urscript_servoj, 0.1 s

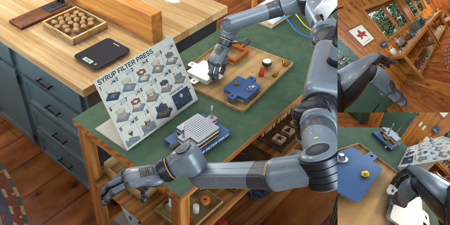R joints 53 88 -74 89 135 -52 -79, 532 -419 45, 1 0 -100, 34 94 0, 28, tips 18 24 123, 26 69 124, 6 68 124, -13 38 59. L joints 69 122 -96 125 12 -39 107, 548 510 269, 38 24 -89, -77 -46 -45, 96, tips 17 13 122, 29 -106 123, 6 -107 125, -18 -107 121. Torso joints 711. Base. Camera 111 1253 1294, 28 -71 -65, -94 -35 -3
servoj([0.9275, 1.5353, -1.2849, 1.5541, 2.3587, -0.8989, -1.3796]) # right
rq_move(180) # right
set_thumb([0.018, 0.024, 0.123]) # right
set_index([0.026, 0.069, 0.124]) # right
set_middle([0.006, 0.068, 0.124]) # right
set_ring([-0.013, 0.038, 0.059]) # right
servoj([1.2043, 2.1342, -1.6840, 2.1753, 0.2119, -0.6797, 1.8682]) # left
rq_move(0) # left
set_thumb([0.017, 0.013, 0.122]) # left
set_index([0.029, -0.106, 0.123]) # left
set_middle([0.006, -0.107, 0.125]) # left
set_ring([-0.018, -0.107, 0.121]) # left
set_torso([0.711])
set_base([0.000, 0.000, 0.0000])

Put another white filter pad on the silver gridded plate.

servoj([0.9637, 1.6238, -1.2659, 1.6773, 2.3383, -0.8822, -1.2561]) # right
rq_move(220) # right
set_thumb([0.021, 0.049, 0.116]) # right
set_index([0.025, 0.055, 0.121]) # right
set_middle([0.006, 0.056, 0.120]) # right
servoj([1.2039, 2.1362, -1.6850, 2.1753, 0.2106, -0.6770, 1.8692]) # left
set_base([0.000, 0.000, 0.0003])
